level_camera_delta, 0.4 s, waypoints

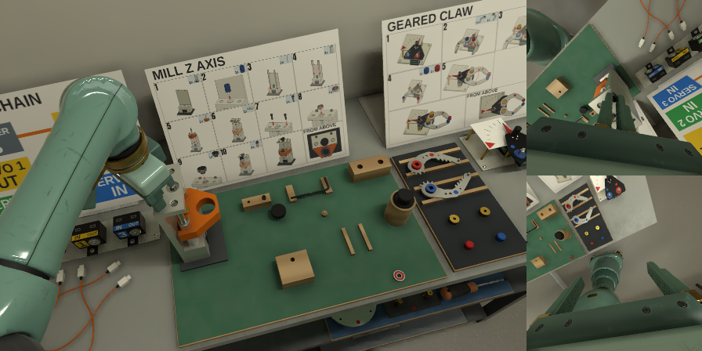R 496 311 296, 0 100 0, 100 0 2, 110. L -216 501 311, 0 100 0, -78 0 63, 8. Base. Camera 737, -6 82 58, 100 7 0

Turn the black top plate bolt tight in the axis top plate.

R500500500 L500500500500598501492 B500500500
